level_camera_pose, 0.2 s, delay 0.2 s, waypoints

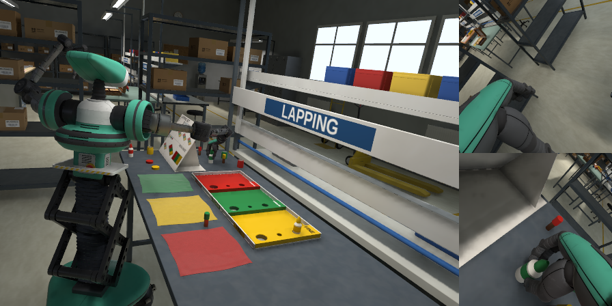R -52 597 1964, -2 100 0, -63 -1 78, 23, tips 15 27 124, 24 66 125, 6 65 125, -9 40 59, -21 40 54. L -878 180 1922, 0 100 0, -9 0 -100, 96, tips 15 12 123, 21 -106 124, 4 -106 125, -13 -107 122, -28 -104 102. Base. Camera 1491, 3 27 96, 99 -11 0
R487649741498600500437499578023t500500500i500500500m500500500r500500500l500500500 L281545730500600500491500400096t500500500i500500500m500500500r500500500l500500500 B500500500

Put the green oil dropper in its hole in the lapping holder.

R487648741500600500437500578009t500510498i499496499m500495499r499501498l500501498
